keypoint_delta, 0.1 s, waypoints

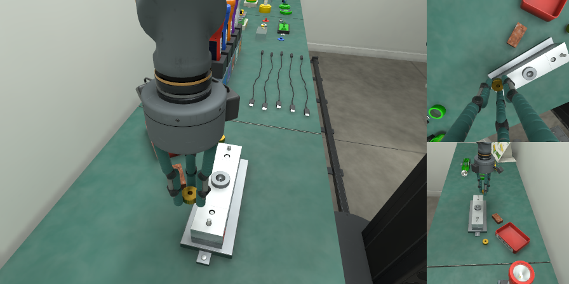R -32 343 257, -1 100 0, 4 0 100, 28. Camera 462, 1 66 75, 100 -2 0

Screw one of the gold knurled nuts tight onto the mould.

R516485486507501510500500494
